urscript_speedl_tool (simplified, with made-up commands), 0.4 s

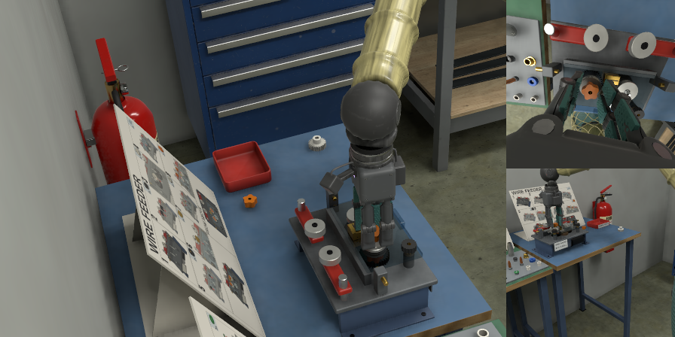R 102 866 939, 0 100 0, -12 0 99, 36. Camera 1009, -7 61 79, 99 11 0

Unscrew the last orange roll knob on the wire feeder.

speedl(in_tool([-0.001, -0.002, -0.001, 0.00, 0.00, 1.73]), a=5)
rq_move(254)
